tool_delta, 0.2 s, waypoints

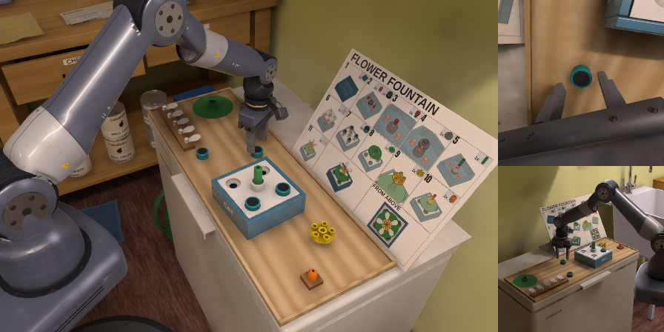R 24 695 871, -1 100 0, -54 -1 -84, 50. Base. Camera 746, 0 67 75, 100 0 0

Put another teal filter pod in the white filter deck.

R501501513 B500500500
